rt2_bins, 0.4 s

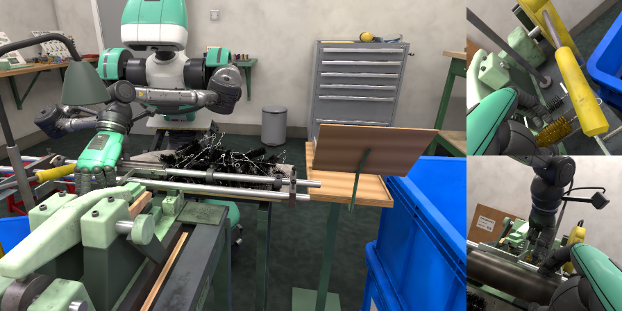R 638 14 765, 60 37 -71, 78 -7 63, 42, tips 16 20 124, 24 73 125, 7 79 125, -10 41 61, -21 40 55. L 791 36 763, 0 1 -100, -99 12 0, 31, tips 14 -24 125, 23 -68 126, 6 -71 126, -10 -43 57, -22 -42 52. Base. Camera 1318 376 1092, -92 -10 -39, -10 99 -1

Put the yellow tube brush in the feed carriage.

0 129 133 128 128 128 128 184 128 128 128 128 128 128 128 128 128 128 128 128 128 128 128 121 132 156 128 128 130 178 129 127 128 128 127 128 128 128 128 128 129 131 128 129 131 128 128 128
